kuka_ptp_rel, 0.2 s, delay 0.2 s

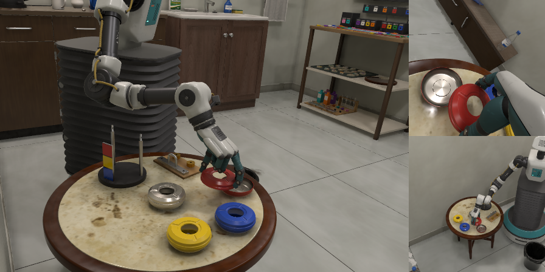R joints 24 34 93 24 -67 15, 549 -445 578, -5 0 -100, 97 -22 -5, 92, tips 15 -6 125, 24 100 126, 6 101 126, -10 42 56, -22 42 51. Torso joints 138. Base. Camera 755 -1259 1030, -28 88 -38, 94 33 6

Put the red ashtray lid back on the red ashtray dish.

PTP_REL {A1 4.52, A2 -1.71, A3 -3.46, A4 6.06, A5 -3.20, A6 -14.26}
GRIP(77.1)
